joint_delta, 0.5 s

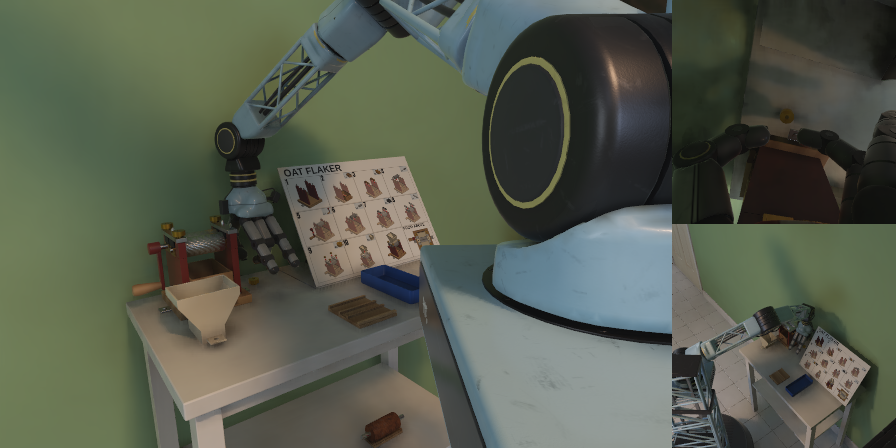R joints 79 60 40 78 -43 57 -171, 511 -660 859, 0 0 -100, -79 61 0, 33, tips 0 -30 158, 30 123 159, 0 26 160, -30 124 157. Torso joints 506. Base. Camera 216 295 1155, 9 -97 -22, -100 -9 -4

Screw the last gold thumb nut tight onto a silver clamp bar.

R497508487508493477518499t500500500i500502498m500499500r500500500 B500500500
